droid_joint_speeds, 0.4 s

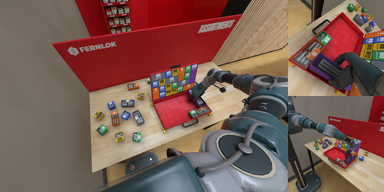R joints 66 75 -102 57 124 -65 -122, 386 -580 63, 1 -32 -95, 0 95 -32, 48, tips 16 14 124, 24 77 125, 7 77 126, -10 43 55, -22 42 51. Torso joints 851. Base. Head -20 55. Camera 121 -33 712, 54 -19 -82, -34 -94 0

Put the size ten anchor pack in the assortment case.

[-0.10, -0.07, 0.01, -0.11, 0.07, 0.04, -0.08, 0.66, 0.000, 0.000, 0.000, 0.000, 0.000, 0.000, 0.000, 0.000, 0.000, 0.000, 0.000, 0.000, 0.000, 0.000, 0.000, 0.000, 0.000, 0.000, 0.000, 0.00, 0.00]
